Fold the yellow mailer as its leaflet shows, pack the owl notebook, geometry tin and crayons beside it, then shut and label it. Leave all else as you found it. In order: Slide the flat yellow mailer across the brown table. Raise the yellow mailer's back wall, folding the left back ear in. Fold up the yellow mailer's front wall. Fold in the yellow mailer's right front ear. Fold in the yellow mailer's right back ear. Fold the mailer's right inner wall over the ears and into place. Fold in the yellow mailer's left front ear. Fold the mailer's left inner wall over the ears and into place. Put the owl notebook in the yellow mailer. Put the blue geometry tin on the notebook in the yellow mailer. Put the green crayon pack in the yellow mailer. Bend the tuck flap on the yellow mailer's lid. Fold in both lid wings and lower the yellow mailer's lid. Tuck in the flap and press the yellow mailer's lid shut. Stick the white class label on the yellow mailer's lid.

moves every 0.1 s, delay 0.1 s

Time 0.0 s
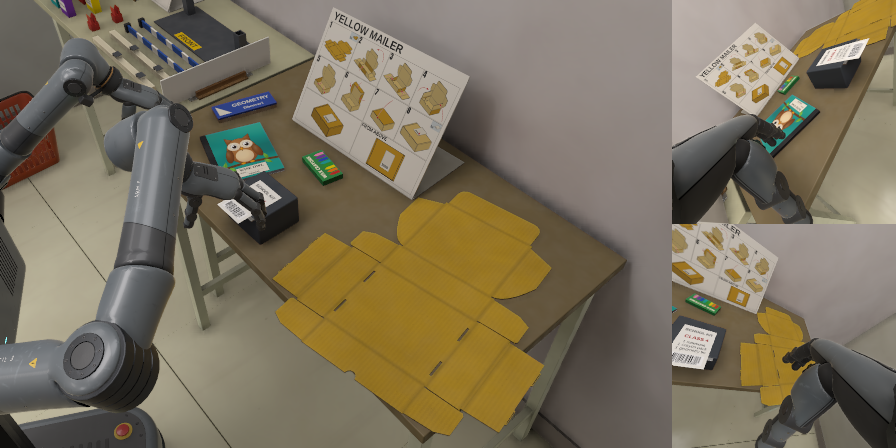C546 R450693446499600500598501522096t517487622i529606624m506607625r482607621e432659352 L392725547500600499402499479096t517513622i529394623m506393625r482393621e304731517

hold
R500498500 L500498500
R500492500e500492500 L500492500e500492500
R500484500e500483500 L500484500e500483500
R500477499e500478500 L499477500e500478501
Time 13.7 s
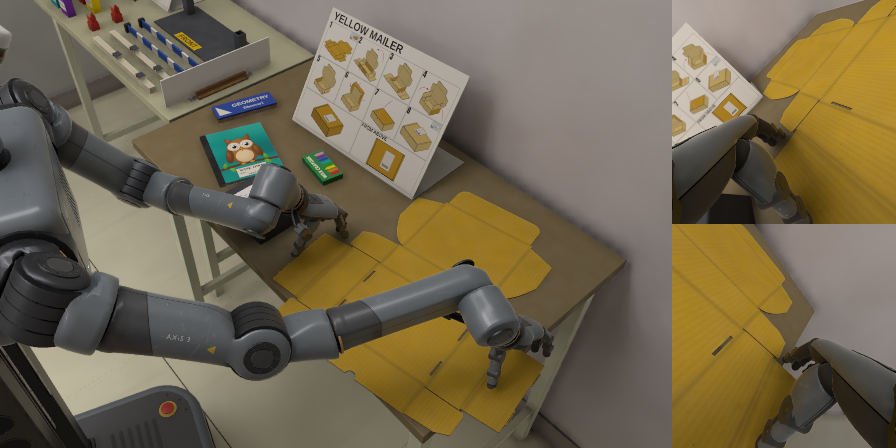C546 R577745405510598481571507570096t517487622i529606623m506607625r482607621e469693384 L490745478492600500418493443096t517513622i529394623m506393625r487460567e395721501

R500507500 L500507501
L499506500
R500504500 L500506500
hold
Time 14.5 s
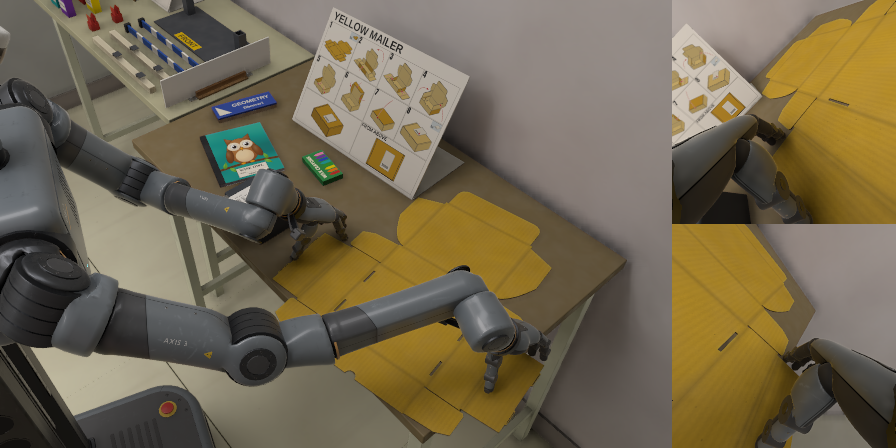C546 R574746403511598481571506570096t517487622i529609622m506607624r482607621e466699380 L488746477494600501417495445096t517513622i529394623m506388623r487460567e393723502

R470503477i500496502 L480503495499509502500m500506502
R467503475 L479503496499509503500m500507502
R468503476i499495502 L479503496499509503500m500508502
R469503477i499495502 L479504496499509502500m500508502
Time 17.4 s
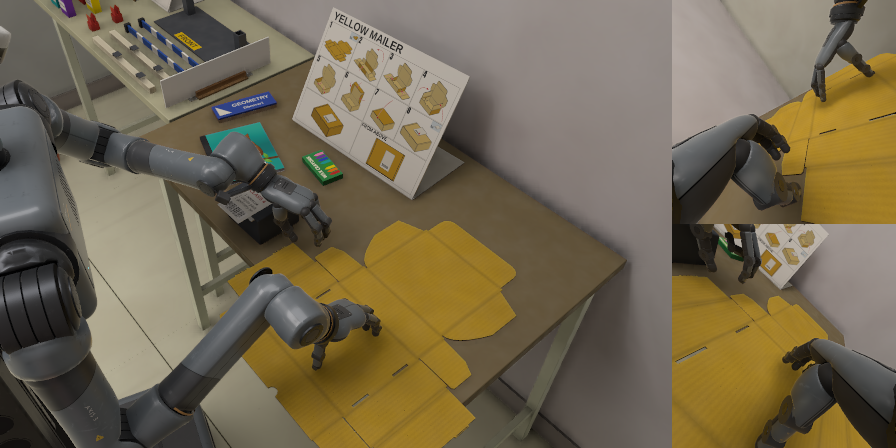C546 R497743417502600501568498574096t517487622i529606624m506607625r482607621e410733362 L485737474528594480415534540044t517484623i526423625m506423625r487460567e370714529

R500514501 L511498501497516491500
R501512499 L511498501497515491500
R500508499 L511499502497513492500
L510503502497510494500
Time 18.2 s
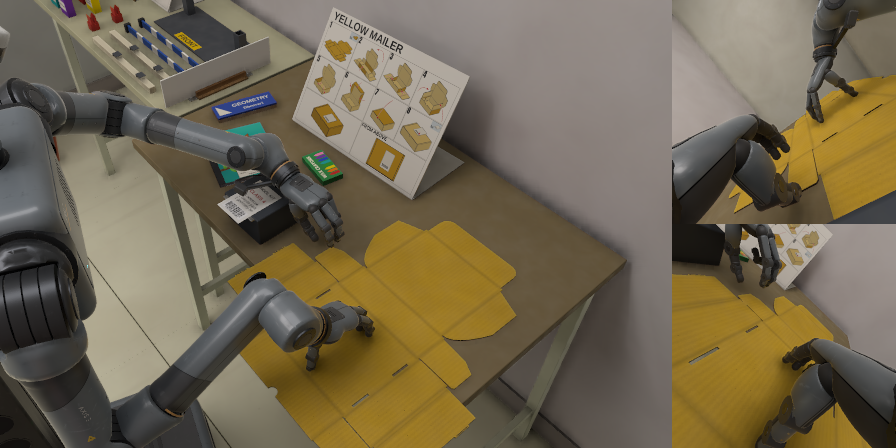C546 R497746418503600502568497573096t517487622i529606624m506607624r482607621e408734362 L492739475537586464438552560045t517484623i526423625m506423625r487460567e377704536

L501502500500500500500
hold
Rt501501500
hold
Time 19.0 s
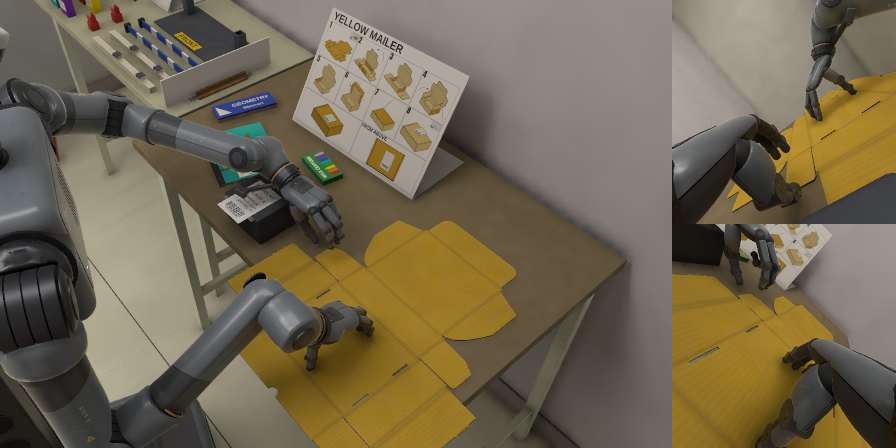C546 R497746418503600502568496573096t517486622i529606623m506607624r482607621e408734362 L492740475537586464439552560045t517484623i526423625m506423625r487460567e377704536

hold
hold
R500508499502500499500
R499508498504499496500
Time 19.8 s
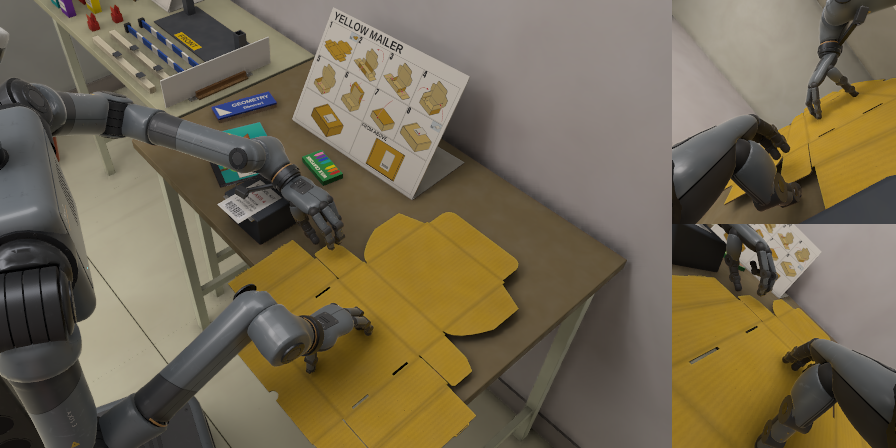C546 R496746417514598511567482573096t517487622i529606623m506607625r482607621e400733358 L492740475537586464439552560045t517484623i526423625m506423625r487460567e378704536

R500507499505500495500
R500507499504500496500 L502501499
R501507499502500498500 L508501494
L514502488500501500500
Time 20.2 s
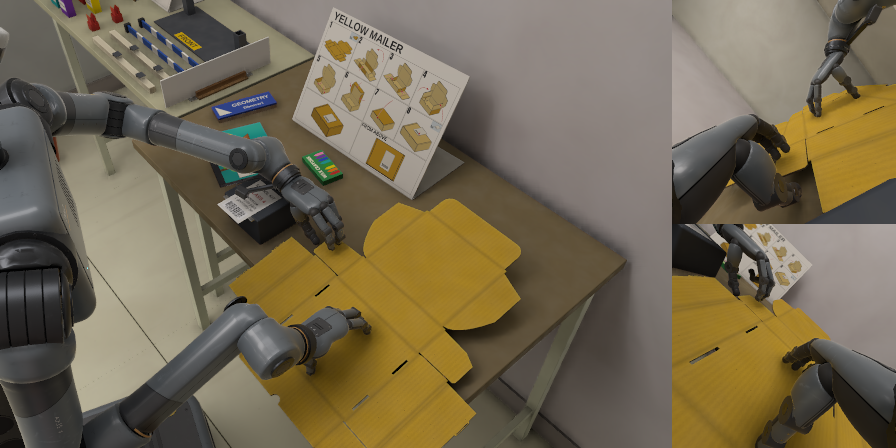C546 R496746417520596517565474571096t517487622i529606623m506607625r482607621e395732355 L493740473537585464439552560045t517484623i526423625m506423625r487460567e379704535

L516502486
L514502487
L508501492
Rm500500499 L504500498t500499501
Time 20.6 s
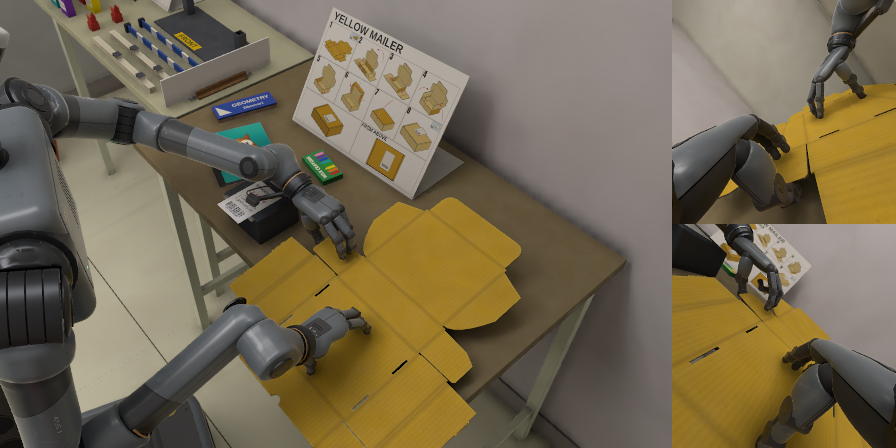C546 R496746417520596517565474571096t517487622i529606623m506607625r482607621e395732355 L498741468537586463439552560046t517485623i526423625m506423625r487460567e384705532

hold
hold
Lt500498500
Rm500500501 L501500499500500501500t500499500i500503500m500503500
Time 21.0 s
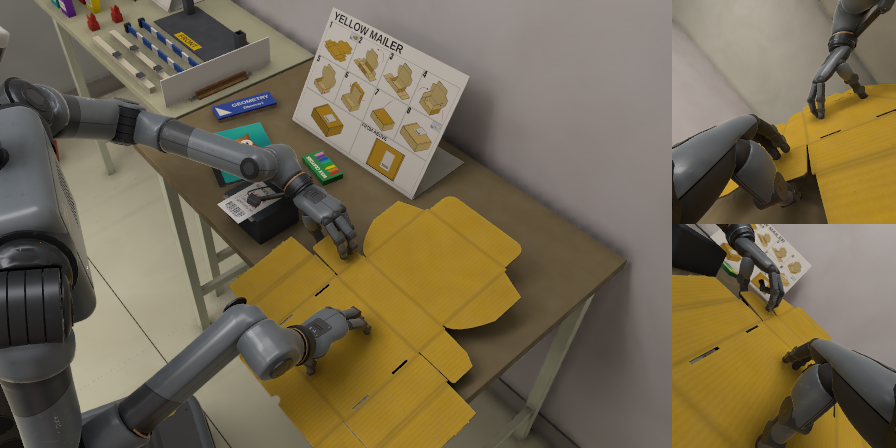C546 R496746417520596517565474571096t517487622i529606623m506608624r482607621e395732355 L499741468537585463439552560046t517485624i526423625m506423625r487460567e385705532

R502506501498499503500 L503497497500501503500i500505500m500505500
R503507501495499506500t501502501 L505493494500502506500i500505500m500505500
R503507502494500507500m500499501 L507492492502502508500i500505500m500505500
R503508501494500508500t501503501 L508492492503502510500i500505500m500505500
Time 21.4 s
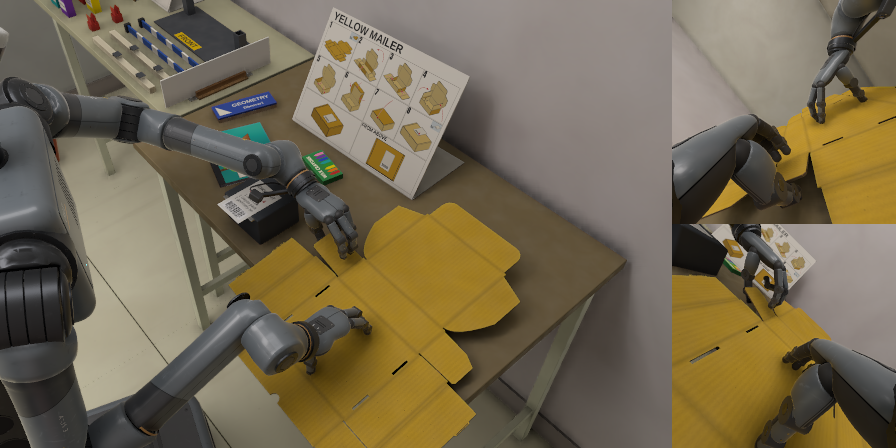C546 R496746417516598513566480572096t517487622i529606623m506607624r482607621e399732355 L499739467531588463438548562042t516486624i526428625m506428625r487460567e387704532

R503509501494500508500 L507493493504502511500i500505500m500505500
R503509501494500508500 L507494493505502511500i500505500m500505500
R502509500495500507500 L507494493505502511500i500505500m500505500
R502509500496500506500t501504501 L507495493505501512500i500505500m500505500
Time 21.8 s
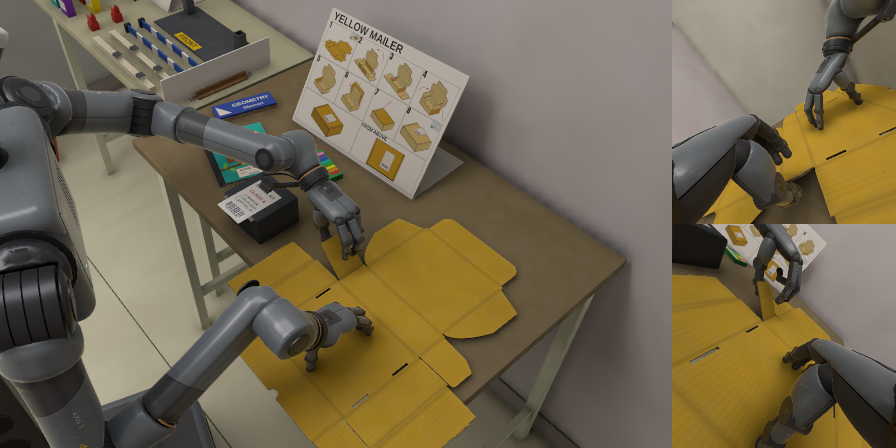C546 R497746418505600504567494574096t517487622i529606623m506607624r482607621e408732357 L501735463513594469433531567034t516485624i525434625m506434625r487460567e399697530

R502510500497500504500 L507496493505501512500i499505500m500505500
R501510499 L507496493506502511500i499505500m500505500
Rt501505502 L507497493505502511500i499506500m500505500
Rt501506502 L508498494505501511500i499506500m500506500
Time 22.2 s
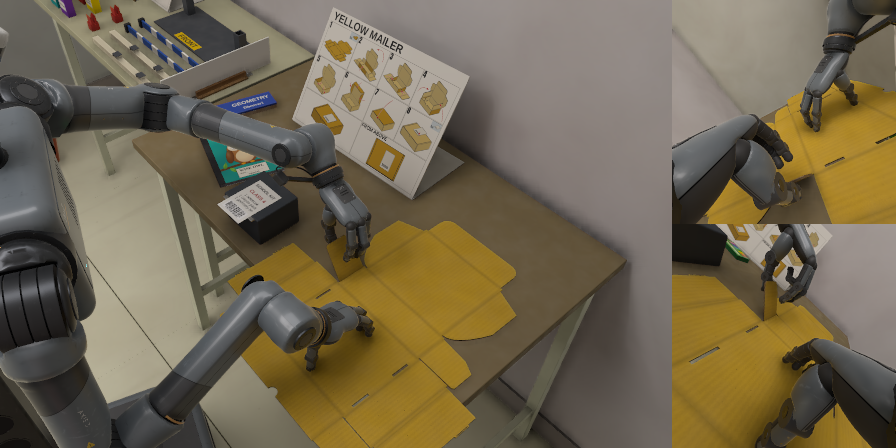C546 R497746418503600502567496574096t517487622i529606623m506607624r482607621e410732357 L503734460496597477431514571028t517485624i525441625m506441625r487460567e409691526

L507499494505501511500i499506500m500506500
Rm500499501 L506499494504501509500i499506500m500506500
L504499496503500505500t500493499i500502499m500501499
Rt501506502 L502500499501500502500t501489498i500502498m500501498r500500499
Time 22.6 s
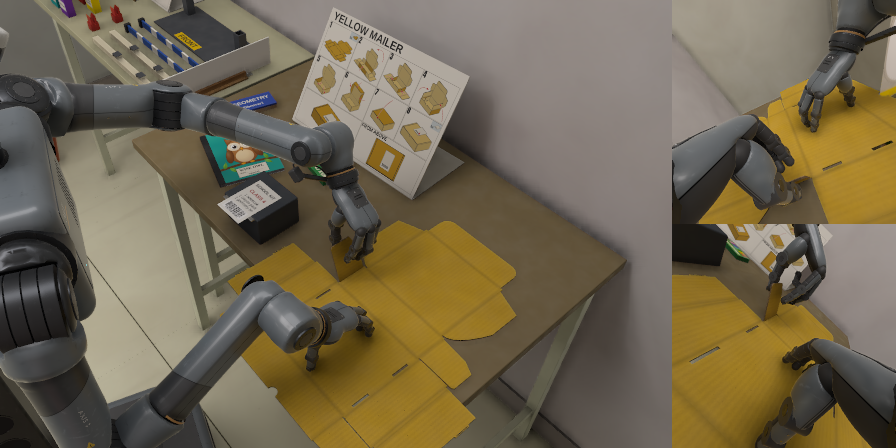C546 R497746418503600502567496574096t517487622i529606623m506608624r482607621e410732357 L504733458483597483430500572020t517484624i524447625m506447625r487460567e416687521

Lt501485498i500503498m500502498r500500497
Lt501486498i500504498m500504498
Lr500500497
Rm500499502 Lt500491498i500505499m500505499r500500497
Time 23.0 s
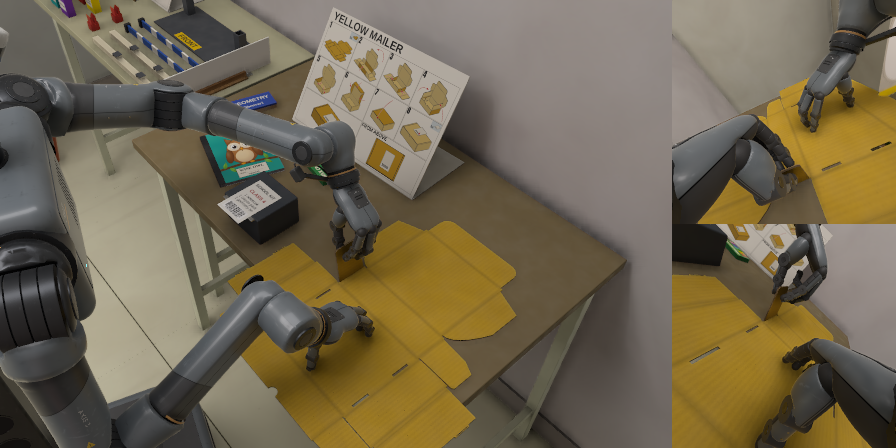C546 R497746418503600502568496574096t517487622i529606623m506608624r482607621e410732357 L504733458483597483430500572002t518469622i524451622m506450622r487460564e416687521

L503502501r500500497
Li500504500m500505499r500500497
Rm500498501 Lt501492499i500504500m500505499r500500497
L503503501i500504499m500506498
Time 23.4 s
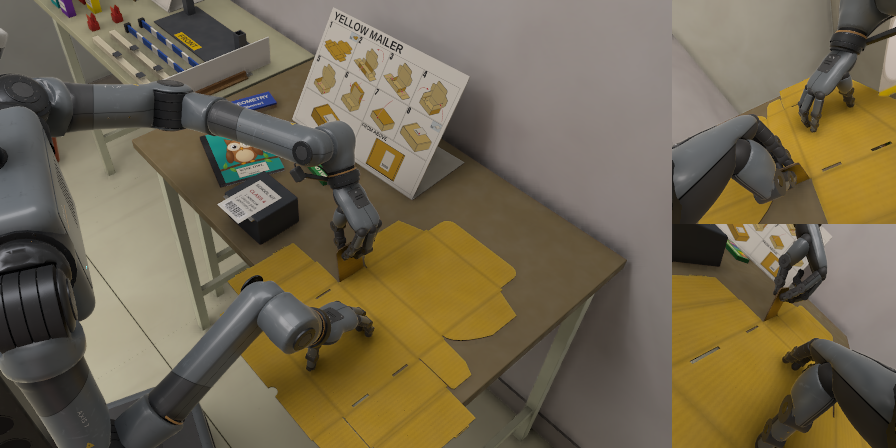C546 R496746418503600502567496574096t517488622i529606623m506608625r482607621e409732357 L504733458483597483431500572000t517469622i523454623m506452623r487460560e416687520

Rt501505501 Lt501490498i500505498r500499498
Rm500498500 Lt501489497m500506498r500499498
R501512500 Lm500506498
R501514500 Lr500499499
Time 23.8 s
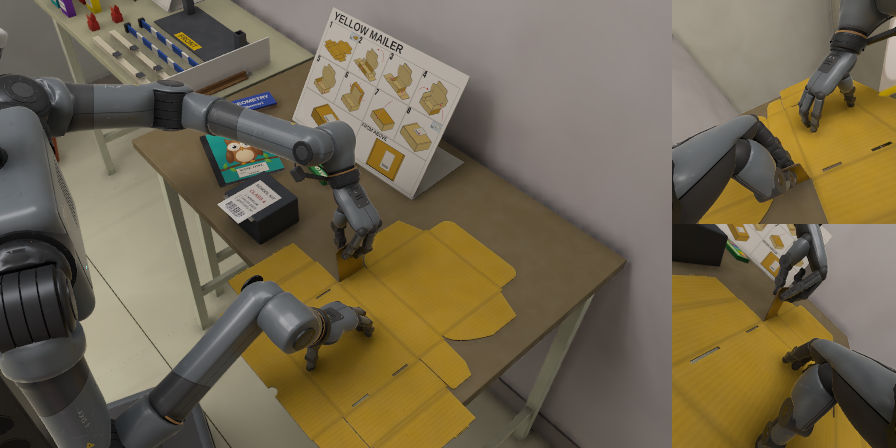C546 R497746418503600502568496574096t517487622i529606623m506608624r482607621e410732357 L505732458483597483431500572000t518469623i523455623m506453624r487459557e416687520

R501515499 L501502498503500497500
R501515499t502507502m500498501 L497501493509500492500
Rt502508502 L494500488512500489500
Rt502509502 L492499486513500488500
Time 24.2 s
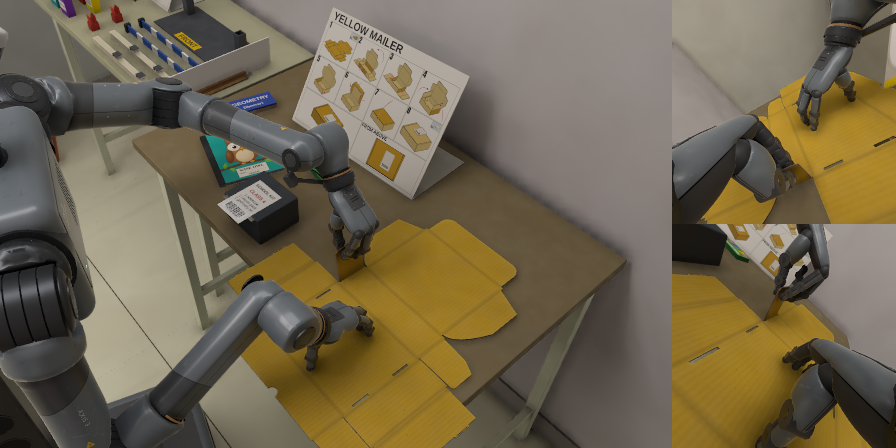C546 R497746418503600502568496574096t517486621i529606623m506607624r482607621e410732357 L503732457494600494431500572000t517469623i523455623m506453624r487458557e414686523

Rt502508502 L492501485513500487500
Rt502507502 L491502485513500487500
Rt501505501m500497502 L489504485513499488500
L489506484513499488500
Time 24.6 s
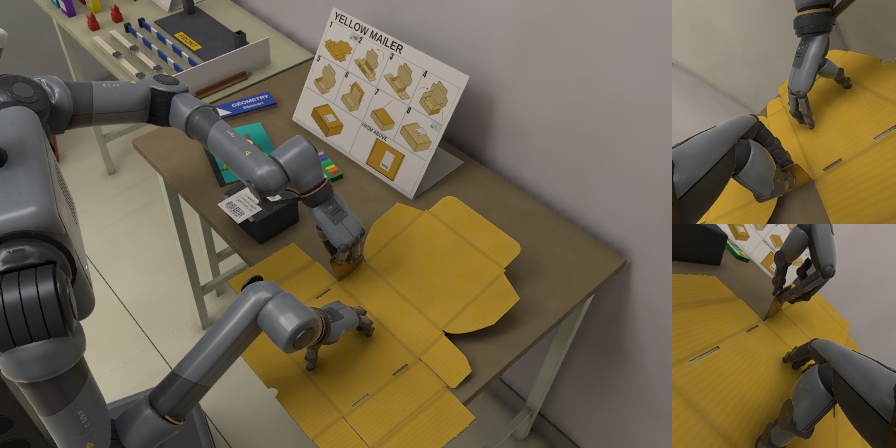C546 R497746418504600502567496574096t517487621i529606623m506607624r482607621e409732357 L500731452514598514430500572000t516469623i523455623m506453624r487458557e412688525

L488509482511498489500t503489497m500507496r500499499
L488513481509495491500
Rm500497502 L490516482505492496500
L494518483499490501500e504513485
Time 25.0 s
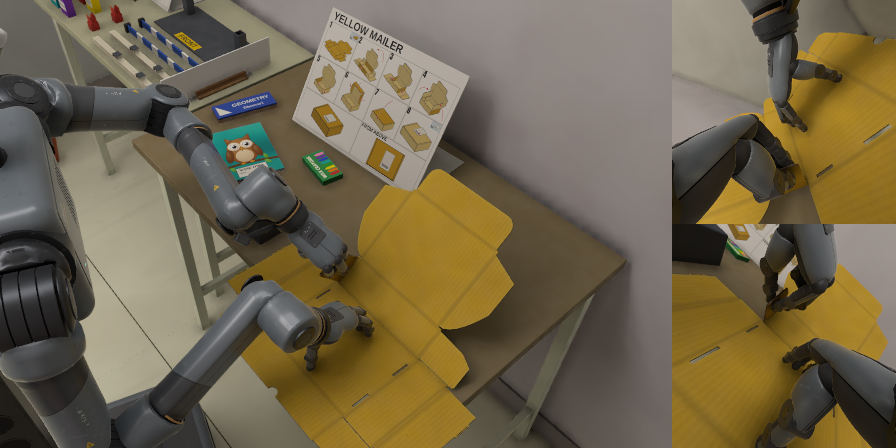C546 R496746418503600502568497574096t517487621i529606623m506608624r482607621e410732357 L495734445526592528425500567000t515469623i523455623m506453624r486457556e412693521

R501515499500500502500 L499519486494488505500e503512486
L503519489491486507500t505489497
Rt502504501 L505518492489486508500
Rm500496502 L506517494488487508500
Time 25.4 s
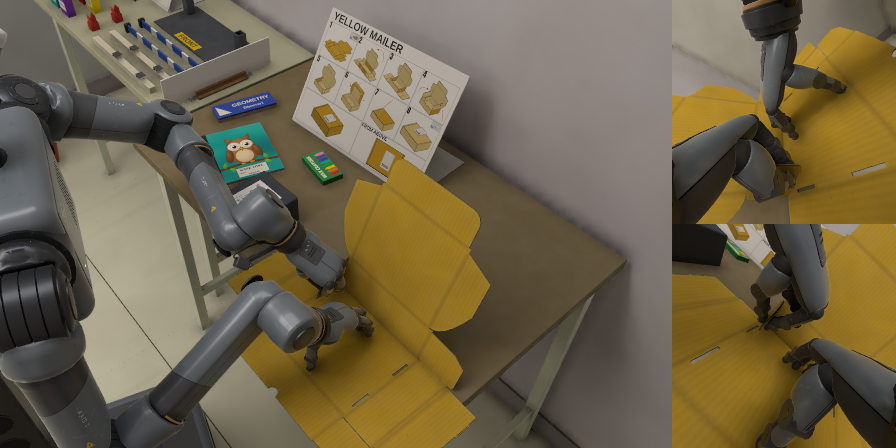C546 R496746418503600502568497574096t517487622i529606623m506608625r482607621e410732357 L494740440513597521414501551000t516469623i523454623m506453624r486457556e413698515

L506515497490490506500
L504515499494494503500
Rm500496501 L503513500
hold
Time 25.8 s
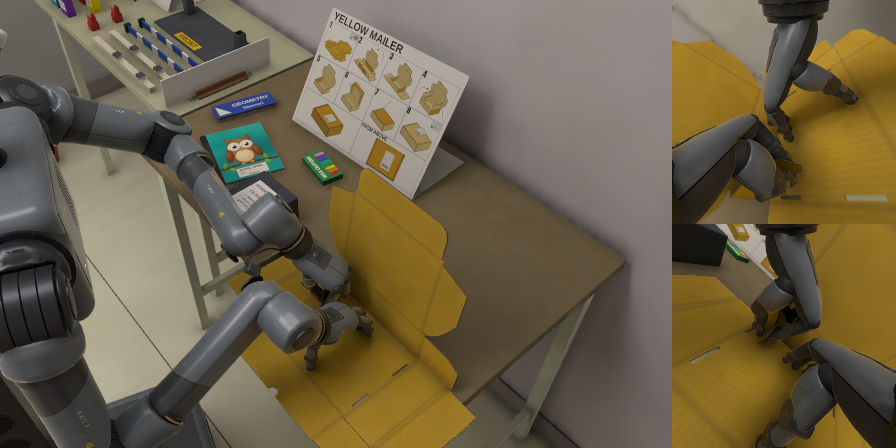C546 R496746418503600502568496574096t517488622i529606623m506608625r482607621e410732357 L495743438507599513410501543000t518469623i523454623m506454623r486457555e412701512

Rm500495501
hold
hold
hold
hold
Rm500494501
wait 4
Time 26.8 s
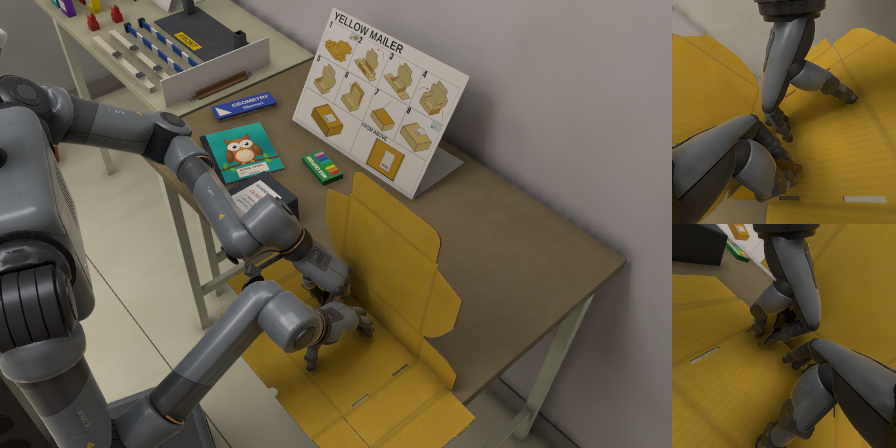C546 R497746418503600502568497574096t517487621i529606623m506608624r482607621e410732357 L495744438507599513410501543000t518469623i523454623m506454623r486457555e412701512

Rm500493502
hold
hold
R501515500
hold
Rm500493503
hold
Rm500492503
hold
hold
Lt501489497m500505498
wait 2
Rm500493501
hold
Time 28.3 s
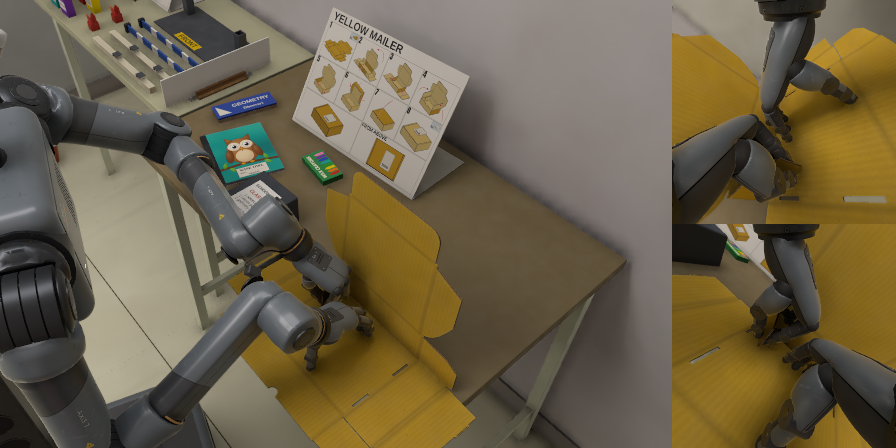C546 R497746418503600502568496574096t517487621i529606623m506607625r482607621e410732357 L495744438507599513410501543000t518469623i523454623m506454624r486457555e412701512

hold
R501508498 L503512502
R502501496m500492502 L503516502
R503495492500499501500 L502514504
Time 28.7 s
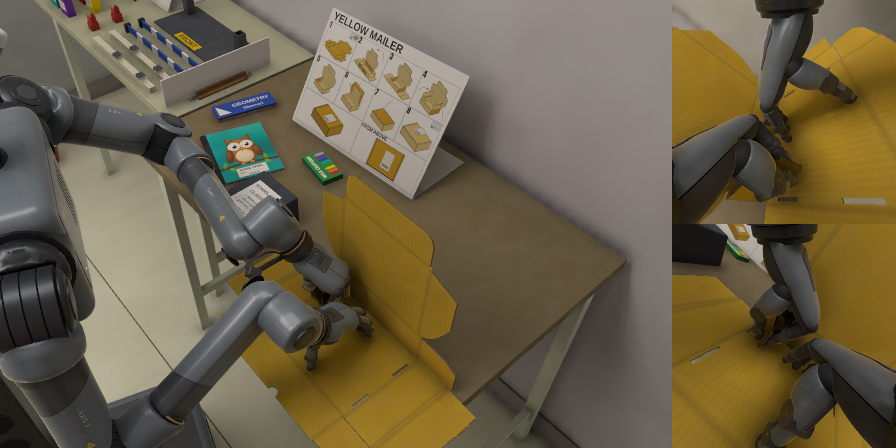C546 R497746417502600502567497574096t518490622i529606623m506605625r482607621e410732357 L495745437508599513410501543000t518469623i523454623m506455623r486457554e412702511

R502491487500498501500 L500511505
R497491486502494500500t499498500m500503499
R491493486504488499500t499496500m500506499 L500511504
R488496486505485499500m500506499
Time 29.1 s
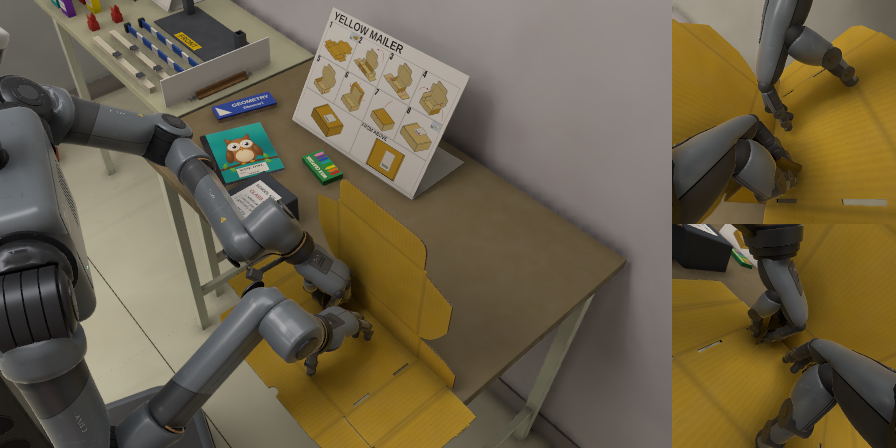C546 R495743412502600504562495578096t518490622i529606623m506602626r482607621e410731354 L495745437507599514410501543000t518469623i523454623m506455623r486457554e412702512

R487498487506484499500t499498500m500504499
R487499487506483499500e489497489
R486499487506483499500
R486499488506483500500
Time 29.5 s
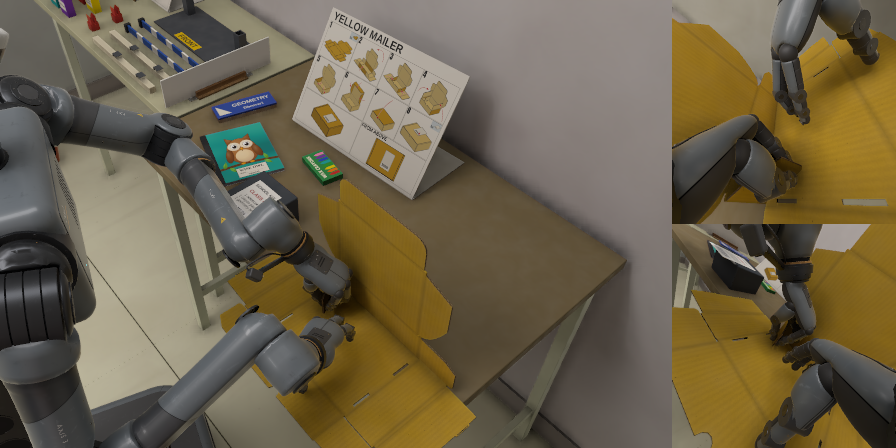C546 R488741405502599515537485592096t517487622i529606623m506607625r482607621e404729347 L495745437507599514410501543000t518469623i523454623m506455623r486457554e412702512

R487499488506483500500
R487499487506483500500
R486499488506483499500
R486499488506483499500
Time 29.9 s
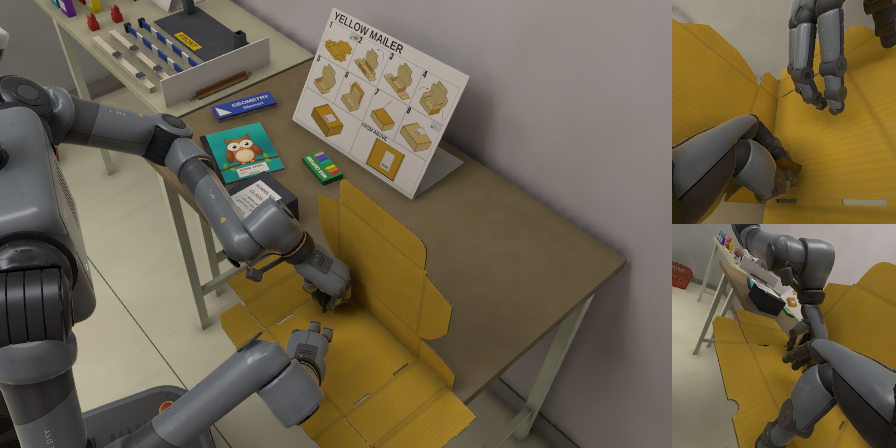C546 R481740400499597525511476596096t517487622i529606623m506607625r482607621e402727342 L495745437507599514410501543000t518469623i523454623m506455623r486457554e412702512

R487499488506483500500
R487499488506483500500
R487499488506483499500e502494489
R488499488505484499500e503489482
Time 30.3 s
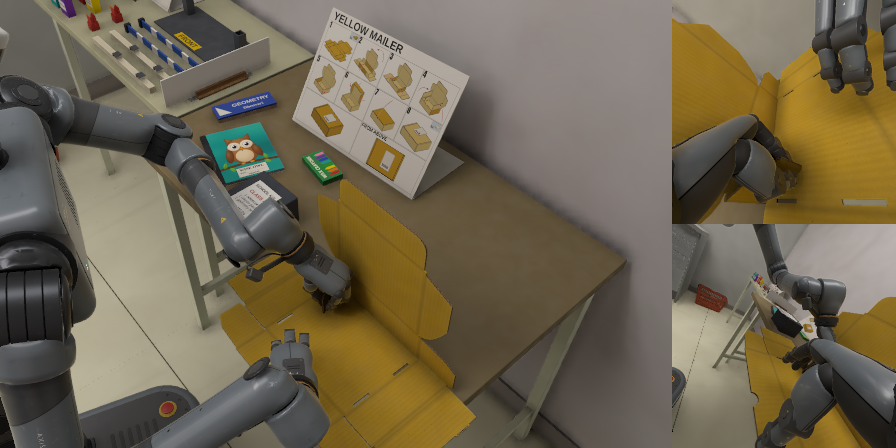C546 R475739395494595532489467594096t517487622i529606623m506607625r482607621e402726340 L495745437507599514410501543000t518469623i523454623m506455623r486457554e412702512

R489499490504486500500e504487480
R494500494503492500500e503491488
L500511504
hold
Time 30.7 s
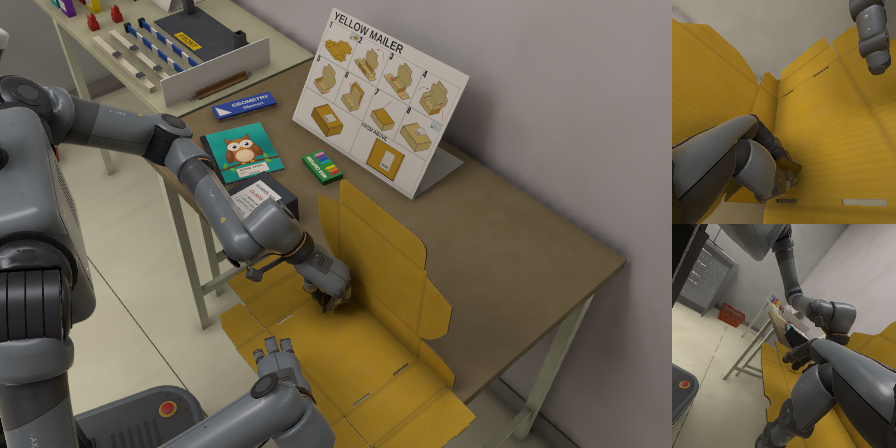C546 R471738392490593536473462589096t517487622i529606623m506607625r482607621e403721333 L495745437507599514410501543000t518469623i523454623m506455623r486457554e412702512

hold
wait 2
R502502501
R503502501
hold
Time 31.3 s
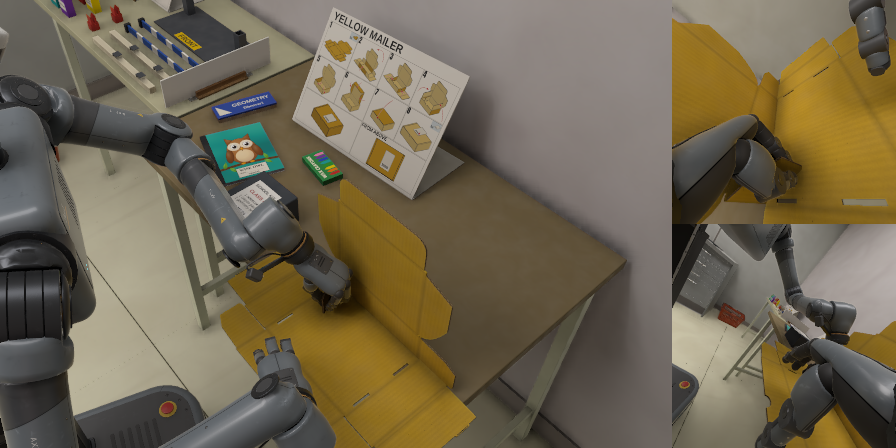C546 R471739392490593536473462589096t517487622i529606623m506607625r482607621e403721333 L495745437507599514410501543000t518469623i523454623m506455623r486457554e412702511

hold
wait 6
R499507497506498503500t500507502i500495501m500498500r500498500
R498513494512496504500t500514502i499489501m500493500r501493500e498500499
R500516494511497503500t500518502i499485501m500488500r501488500e499495493
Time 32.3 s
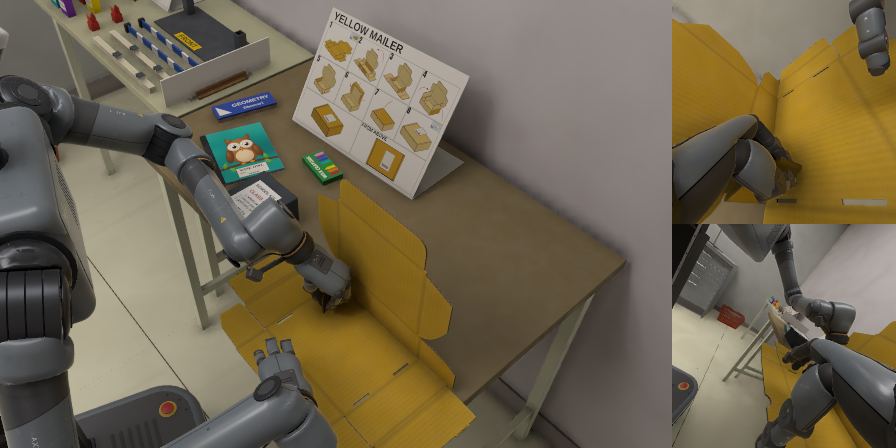C546 R471739391488591539473459587096t517488622i529604624m506607625r482606621e403722334 L495745437507599514410501543000t518469623i523454623m506455623r486457554e412702511

R501515496505499502500t500514500i499488500m500488500r501488500e500496495
R501515498502500502500t500511500i499488500m500488500r501488500
R502514499501500501500t500512500i499488500m500488500r501488500
R503512500501500500500t500508500i499488500m500488500r501488500
